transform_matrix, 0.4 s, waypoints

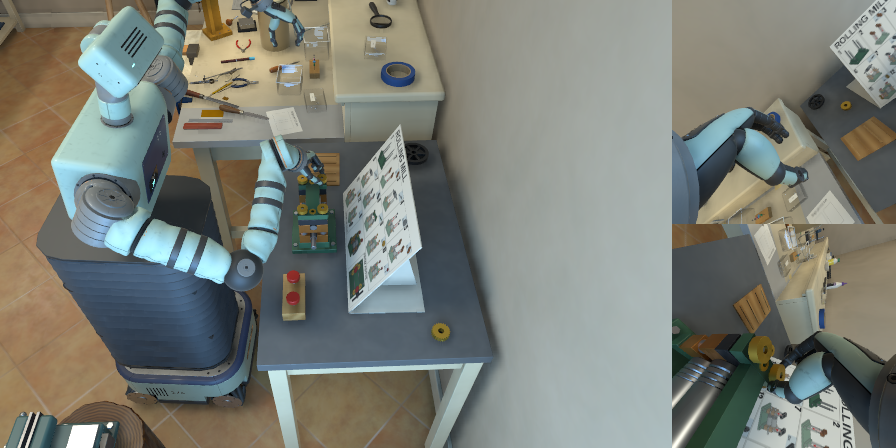R 506 81 164, 53 -8 -85, 15 99 0, 11, tips 12 24 104, 12 57 105, 6 38 53. L 397 393 383, 0 0 -100, -98 -18 0, 48, tips 13 -9 104, 17 -69 106, 4 -70 105. Base. Camera 585 -910 1113, -3 66 -75, 100 4 0
right matrix: -0.838 0.147 0.525 0.506 0.125 0.989 -0.078 0.081 -0.531 0.000 -0.847 0.164; gripper: 0.011; thumb: 0.012 0.024 0.104; index: 0.012 0.057 0.105; middle: 0.006 0.038 0.053
left matrix: 0.178 -0.984 -0.002 0.397 -0.984 -0.178 0.005 0.393 -0.005 0.001 -1.000 0.383; gripper: 0.048; thumb: 0.013 -0.009 0.104; index: 0.017 -0.069 0.106; middle: 0.004 -0.070 0.105
base: 0.000 0.000 0.000

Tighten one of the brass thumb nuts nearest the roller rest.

right matrix: -0.765 0.433 0.476 0.505 0.366 0.902 -0.231 0.083 -0.529 -0.002 -0.849 0.164; gripper: 0.000; thumb: 0.017 0.058 0.086; index: 0.019 0.023 0.086
left matrix: 0.178 -0.984 -0.002 0.397 -0.984 -0.178 0.004 0.393 -0.005 0.002 -1.000 0.382
